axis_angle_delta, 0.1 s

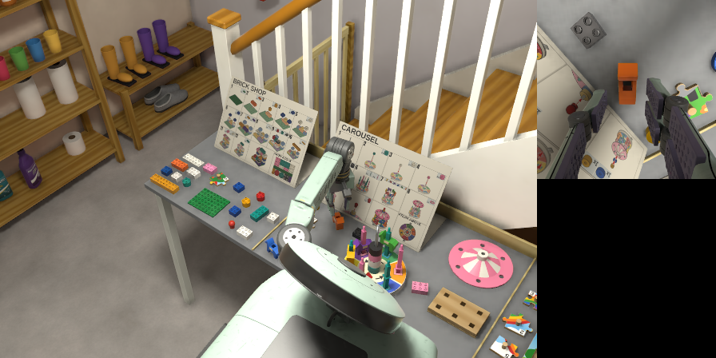R 782 344 91, -1 -1 -100, -74 68 0, 41. Base. Camera -407 -286 1448, 59 45 -67, 56 -82 -6

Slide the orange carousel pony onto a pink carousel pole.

position: 0.0 0.0 -0.5; rotation: 0.67 -0.65 0.37 0.3
base: 0.0 0.0 0.0
